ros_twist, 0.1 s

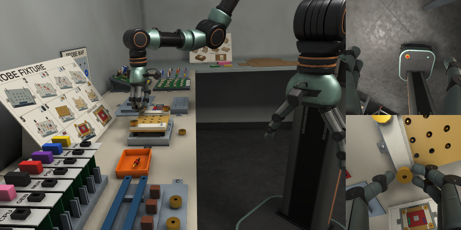R 532 -366 82, 0 0 -100, 84 54 0, 27, tips 0 -23 145, 12 22 146, -12 21 146. L 484 182 114, 0 0 -100, 0 -100 0, 126, tips 0 75 145, 12 -74 147, -12 -74 147. Base. Camera 941 364 348, -56 -75 -35, -79 61 -5

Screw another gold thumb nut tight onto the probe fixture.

right_twist: {linear: {x: 0.004, y: -0.003, z: -0.002}, angular: {x: 0.00, y: 0.00, z: 2.15}}
right_gripper: {position: 0.027}
right_thumb: {thumb_x: 0.000, thumb_y: 0.000, thumb_z: 0.000}
right_index: {index_x: 0.000, index_y: 0.000, index_z: 0.000}
right_middle: {middle_x: 0.000, middle_y: 0.000, middle_z: 0.000}
left_twist: {linear: {x: 0.000, y: 0.000, z: 0.000}, angular: {x: 0.00, y: 0.00, z: 0.00}}
left_gripper: {position: 0.126}
left_thumb: {thumb_x: 0.000, thumb_y: 0.000, thumb_z: 0.000}
left_index: {index_x: 0.000, index_y: 0.000, index_z: 0.000}
left_middle: {middle_x: 0.000, middle_y: 0.000, middle_z: 0.000}
cmd_vel: {linear: {x: 0.000, y: 0.000}, angular: {z: 0.00}}
